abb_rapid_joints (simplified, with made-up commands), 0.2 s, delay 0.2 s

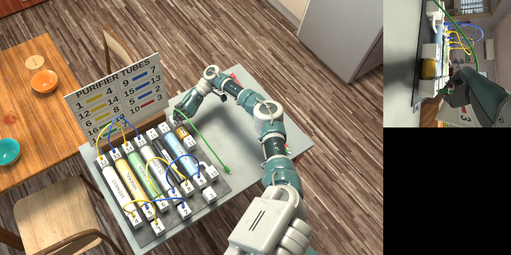R joints 58 62 -72 40 -25 86 17, 565 -434 883, 66 39 -64, -36 92 19, 0, tips 13 38 123, 16 59 125, 7 45 63, -10 43 56, -22 42 50. Torso joints 690. Base. Camera 132 190 2092, 25 -43 -87, -87 -49 -1
MoveAbsJ [57.8,62.1,-71.6,40.1,-25.2,86.5,17.4], v10, fine, tool0;
g_MoveTo 0.0;
Set_thumb [12.7,37.6,123.2];
Set_index [15.7,58.6,125.0];
Set_middle [6.8,45.2,62.6];
Set_ring [-9.9,43.4,55.7];
Set_little [-21.7,41.6,50.4];
Set_torso [690.2];
Set_base [0.0,0.0,0.0];

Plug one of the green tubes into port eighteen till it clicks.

MoveAbsJ [58.0,57.3,-71.7,30.2,-25.0,91.7,15.2], v200, fine, tool0;
Set_thumb [17.8,59.8,113.6];
Set_index [20.3,35.4,114.7];
Set_middle [6.8,45.3,62.6];
Set_ring [-10.0,43.6,55.5];
Set_little [-21.3,41.7,50.4];
